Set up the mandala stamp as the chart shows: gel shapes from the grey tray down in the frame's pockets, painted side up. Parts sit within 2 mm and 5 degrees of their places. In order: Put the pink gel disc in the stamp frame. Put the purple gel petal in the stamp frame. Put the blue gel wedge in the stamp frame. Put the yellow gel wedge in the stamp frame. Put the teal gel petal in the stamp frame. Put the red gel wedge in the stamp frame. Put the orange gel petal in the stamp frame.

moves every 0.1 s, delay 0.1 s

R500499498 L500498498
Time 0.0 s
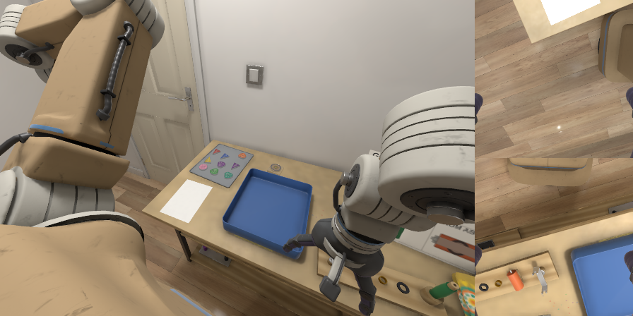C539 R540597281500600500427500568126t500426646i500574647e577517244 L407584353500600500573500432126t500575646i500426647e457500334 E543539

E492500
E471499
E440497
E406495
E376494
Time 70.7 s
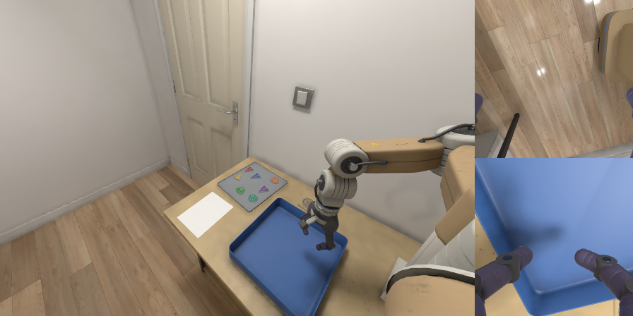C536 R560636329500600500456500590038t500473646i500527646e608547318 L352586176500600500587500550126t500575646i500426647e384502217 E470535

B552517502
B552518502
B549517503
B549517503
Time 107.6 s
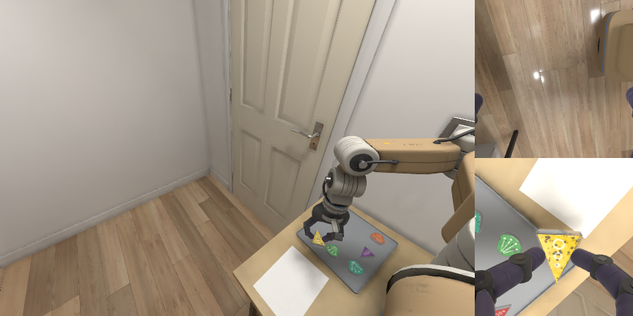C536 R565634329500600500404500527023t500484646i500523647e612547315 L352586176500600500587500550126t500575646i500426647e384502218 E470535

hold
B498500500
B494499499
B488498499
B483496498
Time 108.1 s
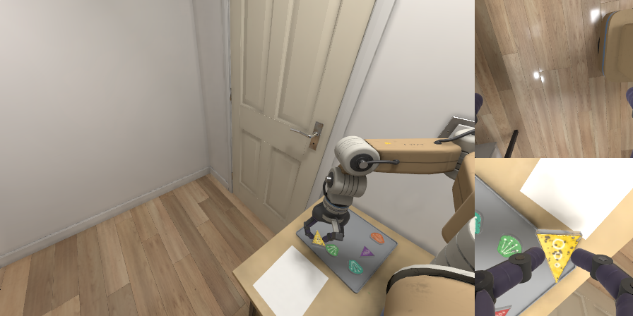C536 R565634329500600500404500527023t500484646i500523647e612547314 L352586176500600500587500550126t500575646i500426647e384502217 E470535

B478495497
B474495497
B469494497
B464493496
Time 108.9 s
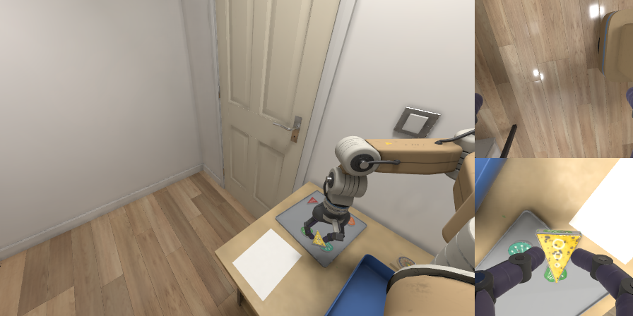C536 R565634329500600500404500527023t500484646i500523647e612547314 L352586176500600500587500550126t500575646i500426647e384502217 E470535

B443489494
B440488493
B438488492
B434488492
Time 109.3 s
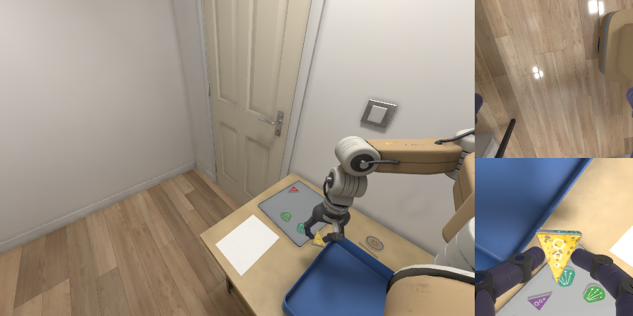C536 R565634329500600500404500527023t500484646i500523647e612547315 L352586176500600500587500550126t500575646i500426647e384502218 E470535

B432487493
B429486492
B428486492
B426486491
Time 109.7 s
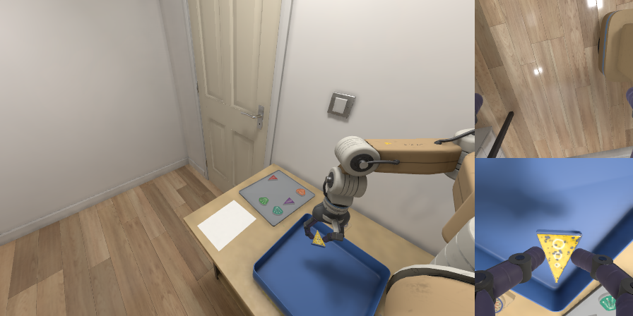C536 R565634329500600500404500527023t500484646i500523647e612547315 L352586176500600500587500550126t500575646i500426647e384502217 E470535

B424486491
B424486491
B423485491
B421485491
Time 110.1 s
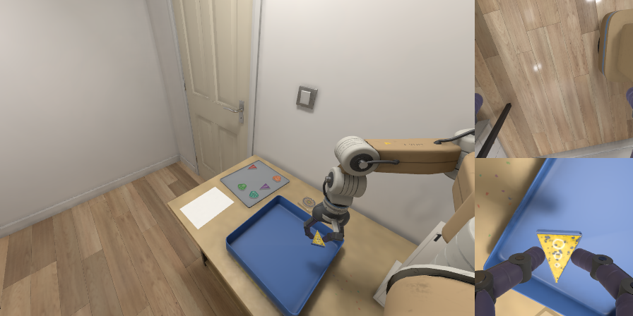C536 R565634329500600500404500527023t500484646i500523647e612547315 L352586176500600500587500550126t500575646i500426647e384502218 E470535

B421485491
B422485491
B422485491
B424486491
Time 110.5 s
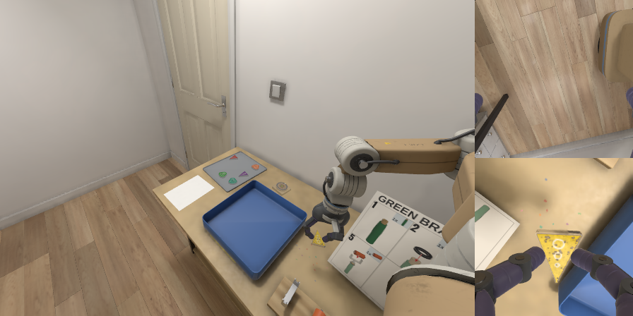C536 R565634329500600500404500527023t500484646i500523647e612547315 L352586176500600500587500550126t500575646i500426647e384502218 E470535

B425486491
B426486492
B428486492
B430487492
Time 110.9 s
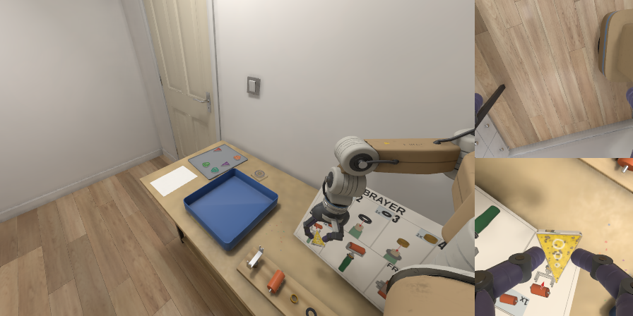C536 R565634329500600500404500527023t500484646i500523647e612547315 L352586176500600500587500550126t500575646i500426647e384502218 E470535

B432487492
B434488492
B438488493
B443489494
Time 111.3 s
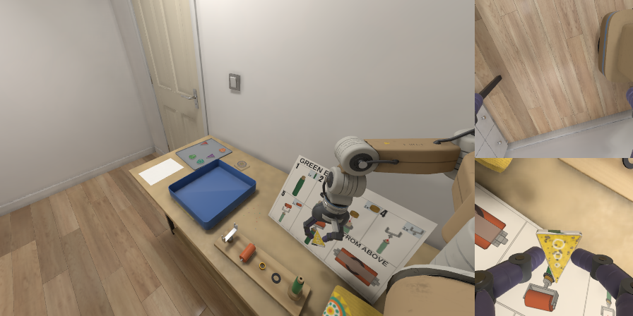C536 R565634329500600500404500527023t500484646i500523647e612548315 L352586176500600500587500550126t500575646i500426647e384502218 E470535

B446490494
B449490494
B453491494
B458492495
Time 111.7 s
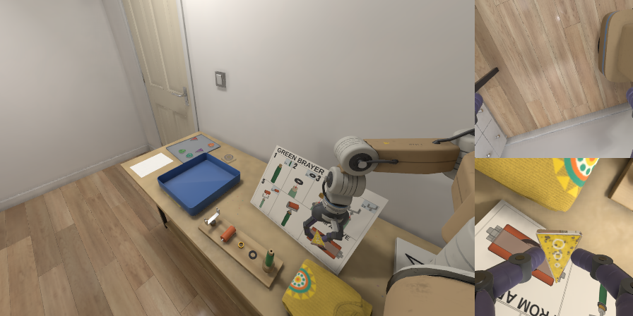C536 R565634329500600500404500527023t500484646i500523647e611548315 L351586177500600500587500550126t500575646i500426647e384502218 E470535

B462493496
B467493496
B471494496
B475495497
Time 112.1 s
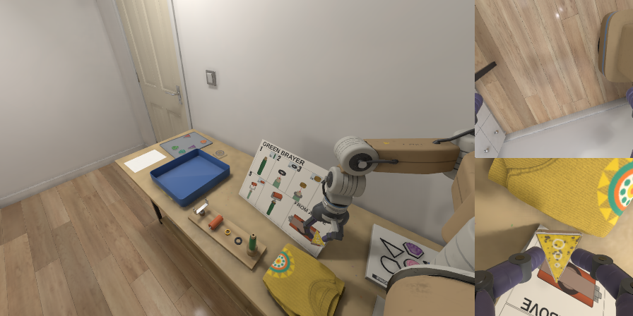C536 R565634329500600500404500527023t500484646i500523647e611548315 L351586177500600500587500550126t500575646i500426647e384502218 E470535

B480496498
B485497499
B490498499
hold
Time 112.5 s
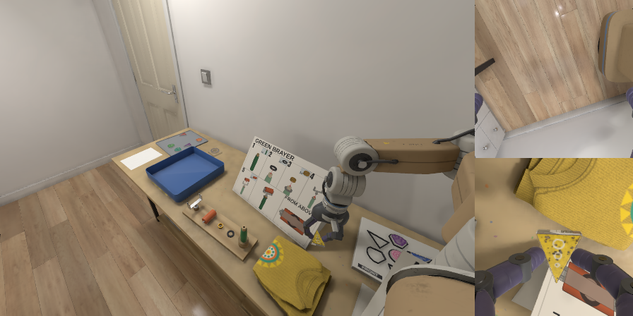C536 R565634329500600500404500527023t500484646i500523647e611548315 L351586177500600500587500550126t500575646i500426647e384502218 E470535

hold
hold
R509504499500497500500
R519510499500493500500
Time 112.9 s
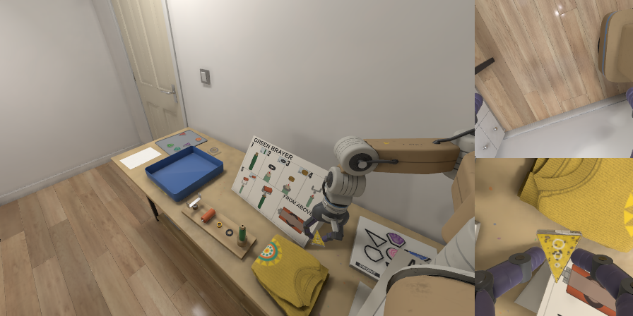C536 R565634329500600500404500527023t500484646i500523647e612548315 L351586177500600500587500550126t500575646i500426647e384502218 E470535

R532518502500490500500
R540522506500488500500
R546522511500487500500i500494498
R549520516501486500500t500505498i500492497
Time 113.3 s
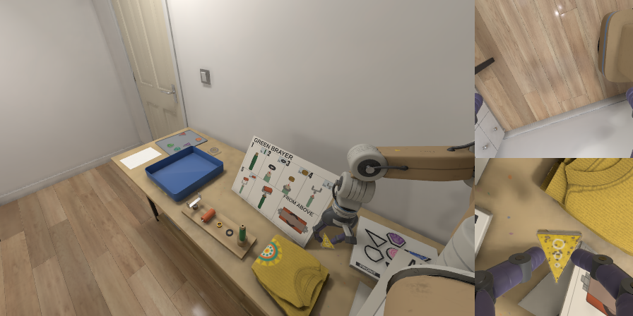C536 R576641331500600499401501515023t500484646i500523647e617548309 L352586176500600500587500550126t500575646i500426647e384502218 E470535

R550515518501487501500t500506498i500491497
R552511517501487500500t500507497i500490497
R553508515501486500500t500508497i500489497
R553507514501486500500t500509497i500488497
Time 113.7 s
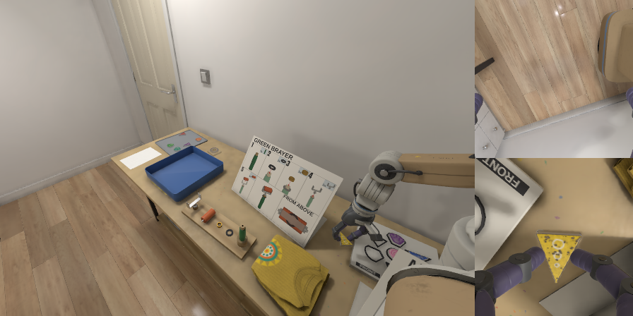C536 R596648338500600499400500496022t500484646i500523646e622547302 L352586176500600500587500550126t500575646i500426647e384502218 E470535

R553506513501487500500t500508497
R554506512501487499500
R551508511500486499500i500487496
R547510510500487499500
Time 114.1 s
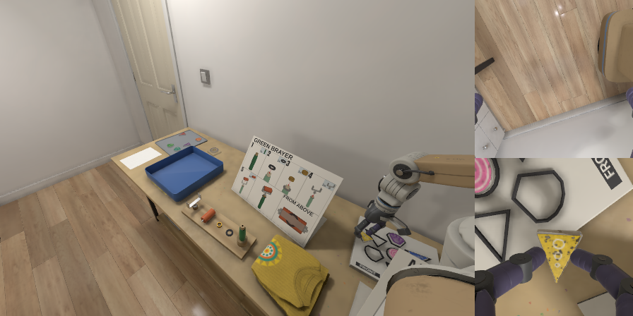C536 R619652344499600500403499477022t500485646i500523646e622547301 L351586176500600500587500550126t500575646i500426647e384502218 E470535

R537514508501488499500
R523516505501491499500
R510511502
R503503500
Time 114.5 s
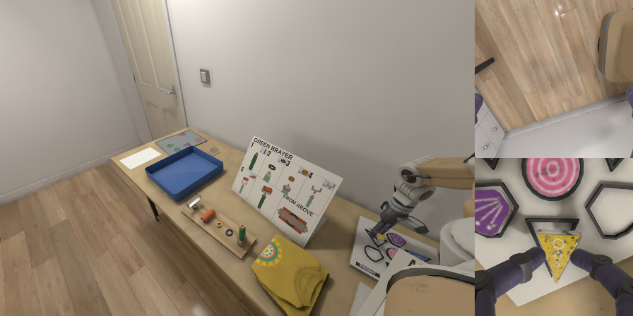C536 R634658347500600500408500461021t500485646i500522646e618552307 L351585176500600500587500550126t500575646i500426647e384502218 E470535

Rt500506498i500490497
Rt500504499i500494499
R500499499501499500500t500503499i500495499
R499501499
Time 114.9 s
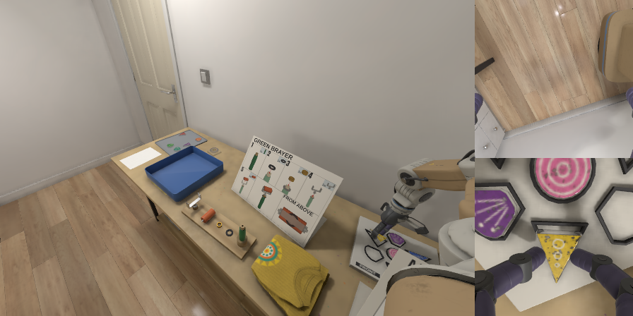C536 R635659347500600500408500460022t500484646i500523646e617553307 L352586176500600500587500550126t500575646i500426647e384502218 E470535

R499503498
R499504498
R500503499
hold
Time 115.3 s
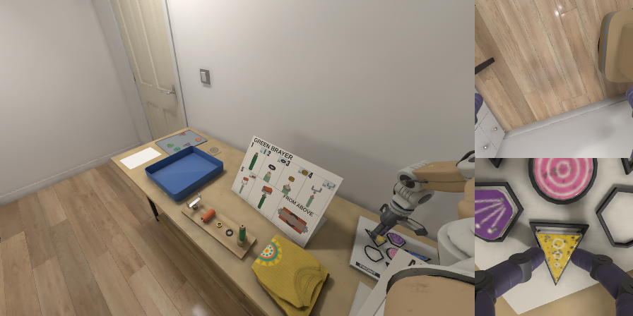C536 R634660347500600500409500459023t500484646i500523647e617553307 L351585176500600500587500550126t500575646i500426647e384502218 E470535

hold
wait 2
Rt500503499i500496499
Rt500501500i500499500
Rt500499500i500501500
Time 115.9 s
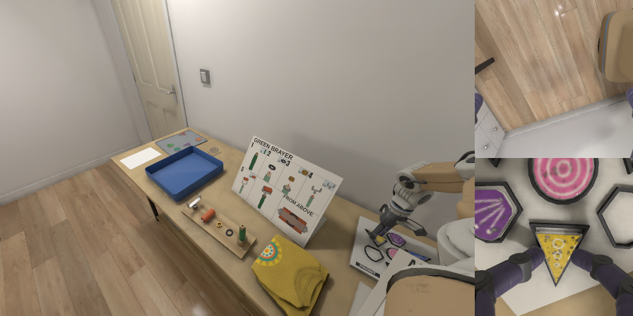C536 R634661347500600500409500459023t500484646i500523646e617554308 L351586176500600500587500550126t500575646i500426647e384502218 E470535

Rt500497500i500503500
Rt500495500i500506500
Rt500481499i500518500
Rt500483500i500512500
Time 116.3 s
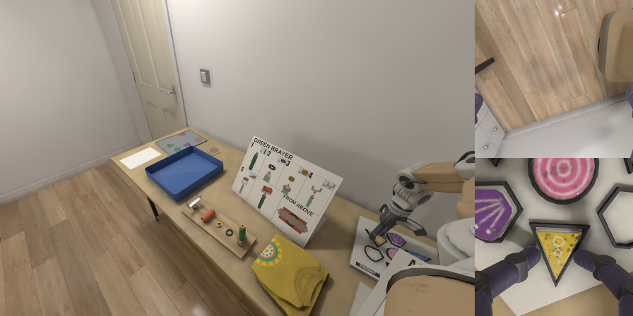C536 R634661347500600500409500459033t500478646i500527646e617554308 L351585176500600500587500550126t500575646i500426647e384502218 E470535

Ri500506500
Rt500497500
Ri500499500
R500497499
R500492499
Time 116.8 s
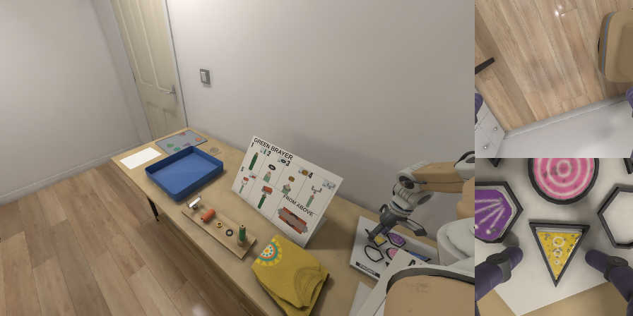C536 R634661347500600500409500459056t500464646i500536647e617554308 L351585176500600500587500550126t500575646i500426647e384502218 E470535

R498486498500499500500
R490478494500493500500
R479474488500487500500
R465478481500480500500
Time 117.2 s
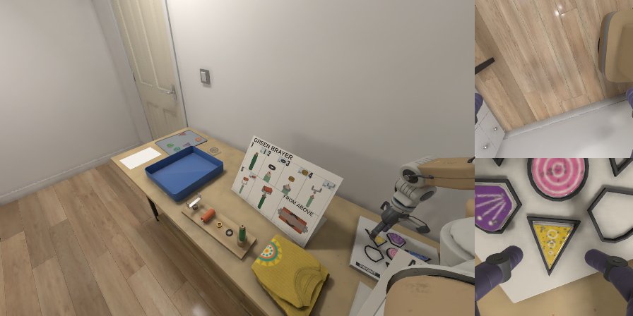C536 R632655346500600501411501454056t500464646i500536647e619551305 L351585176500600500587500550126t500575646i500426647e384502218 E470535

R456487477499475500500e512492480 Le500500500
R451492475499473501500
R448493475499472501500
R449493475499473501500
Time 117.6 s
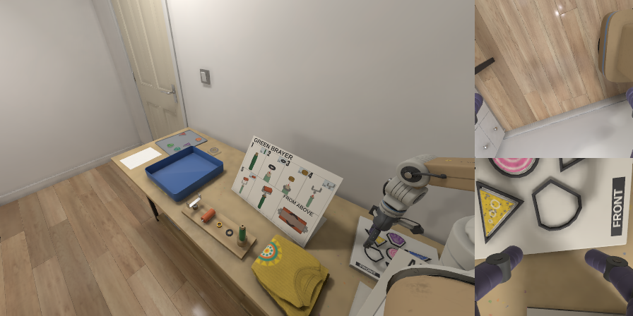C536 R614650337500600501432501426056t500464646i500536647e625546296 L351586176500600500587500550126t500575646i500426647e384502218 E470535

R448492476499473501500
R449491477499473501500
R448489479499473501500
R448487485500478500500
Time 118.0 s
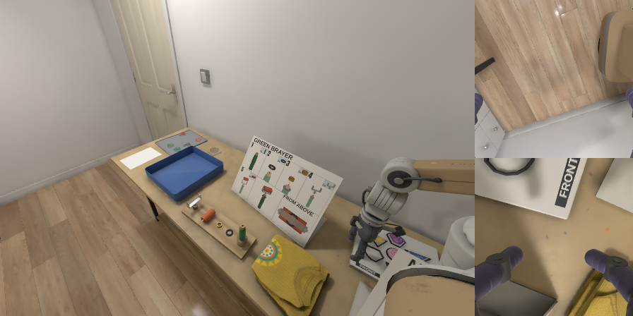C536 R593646328500600500466500406056t500464646i500536647e625546297 L351586176500600500587500550126t500575646i500426647e384502218 E470535

R448485492500483500500
R452482504499490501500
R459479515
R469481521
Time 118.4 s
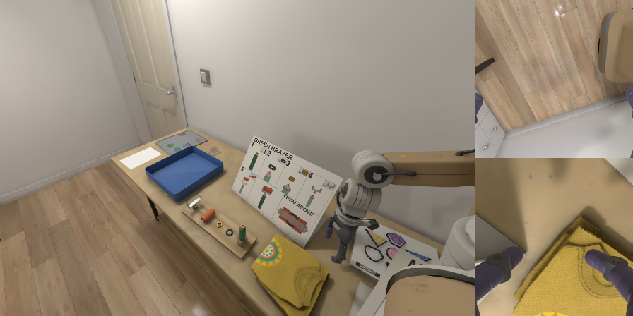C536 R572640327500600500486500401056t500464646i500536647e618548307 L352586176500600500587500550126t500575646i500426647e384502218 E470535

R480486519
R490493511500500500500
hold
hold
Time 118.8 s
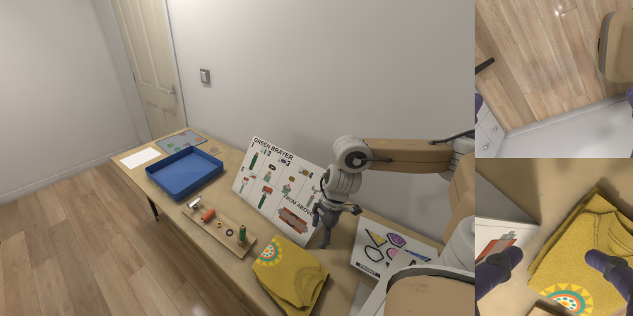C536 R565635333500600500486500401056t500464646i500536647e611549315 L352586176500600500587500550126t500575646i500426647e384502217 E470535

hold
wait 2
R501499499
R502499499
hold
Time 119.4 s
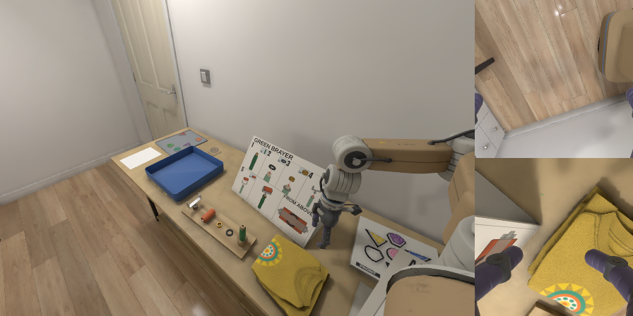C536 R565636333500600500486500401056t500464646i500536647e611549315 L352586176500600500587500550126t500575646i500426647e384502218 E470535

hold
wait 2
B502500501
B506501502
B510502502
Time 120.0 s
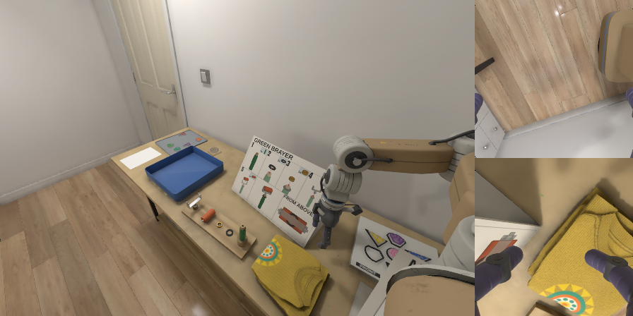C536 R565636333500600500486500401056t500464646i500536647e611549315 L352586176500600500587500550126t500575646i500426647e384502218 E470535

B513502503
B516502504
B519503505
B523504506
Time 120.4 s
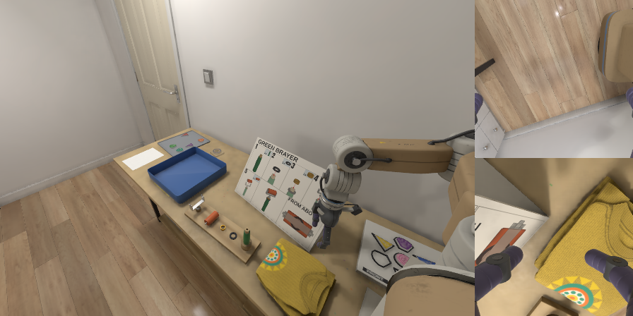C536 R565636334500600500486500401056t500464646i500536647e611549316 L351586177500600500587500550126t500575646i500426647e384502218 E470535

B526504507
B529505507
B532505508
B534506509
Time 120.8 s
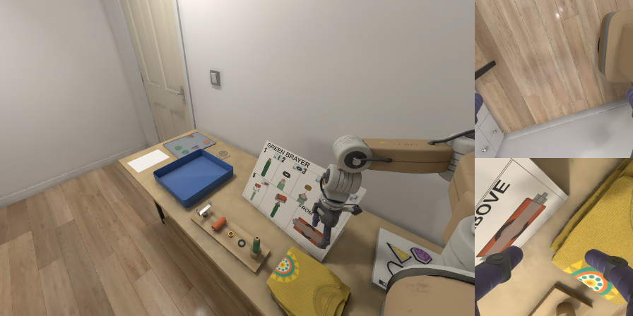C536 R565636334500600500486500401056t500464646i500536647e611549316 L351586177500600500587500550126t500575646i500426647e384502218 E470535

B536506510
B540506510
B542507510
B544507511
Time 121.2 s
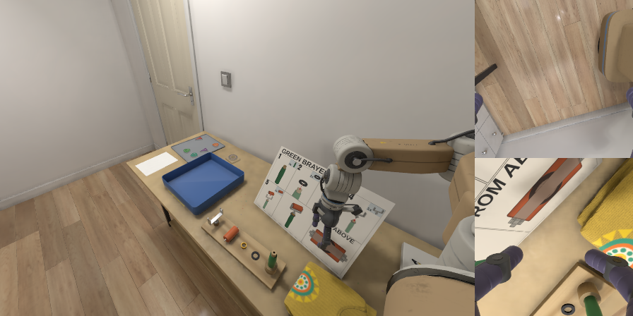C536 R565636334500600500486500401056t500464646i500536647e611549316 L352586176500600500587500550126t500575646i500426647e384502218 E470535

B545507512
B548508513
B549509513
B552509513
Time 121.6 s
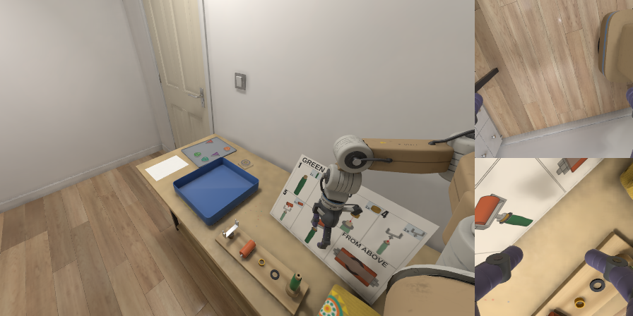C536 R565636333500600500486500401056t500464646i500536647e611549315 L352586176500600500587500550126t500575646i500426647e384502218 E470535

B552508513
B553508513
B553509514
B554509514
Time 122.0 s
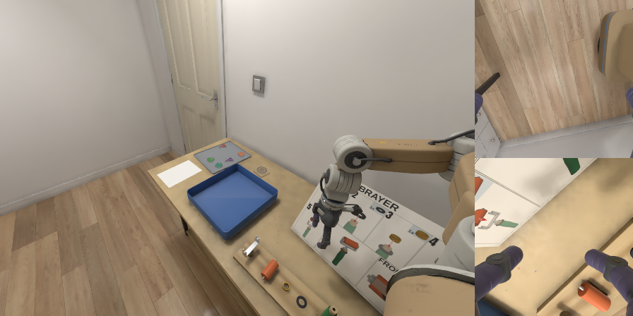C536 R565636333500600500486500401056t500464646i500536647e611549315 L352586176500600500587500550126t500575646i500426647e384502218 E470535

B555509514
B555509514
B555510514
B555510514
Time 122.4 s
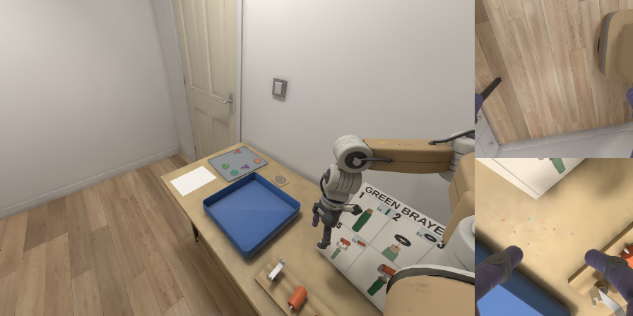C536 R565636333500600500486500401056t500464646i500536647e611549315 L352586176500600500587500550126t500575646i500426647e384502218 E470535

B555509514
B554509514
B553509514
B552509514
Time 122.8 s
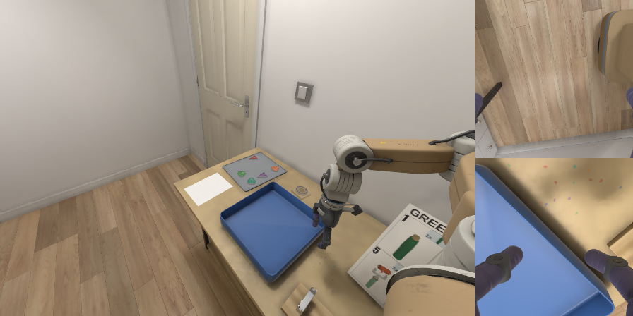C536 R565636333500600500486500401056t500464646i500536647e611549315 L352586176500600500587500550126t500575646i500426647e384502217 E470535

B551508513
B550508513
B548508512
B546508512
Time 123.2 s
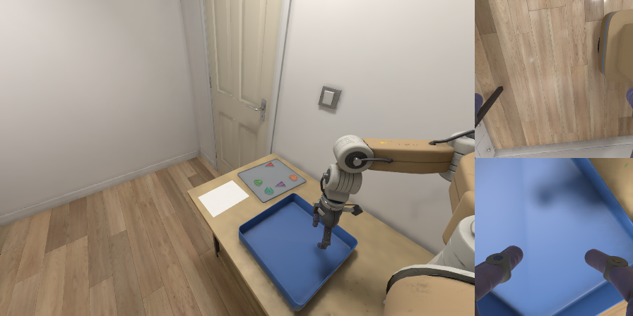C536 R565636333500600500486500401056t500464646i500536647e611549315 L352586176500600500587500550126t500575646i500426647e384502217 E470535

B546508512
B542507511
B540506510
B538506509
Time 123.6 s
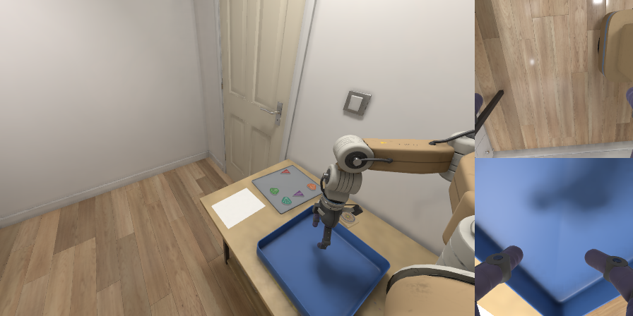C536 R565636333500600500486500401056t500464646i500536647e612549315 L352586176500600500587500550126t500575646i500426647e384502217 E470535

B536506509
B533505508
R500499499 B529505508
B526504507
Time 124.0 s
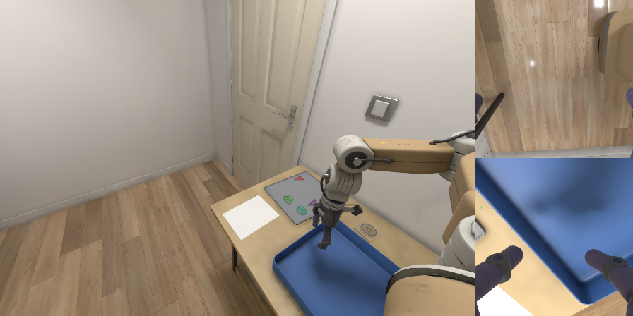C536 R565636333500600500486500401056t500464646i500536647e612549315 L352586176500600500587500550126t500575646i500426647e384502217 E470535

B523504506
B521503505
B518503505
B514502504
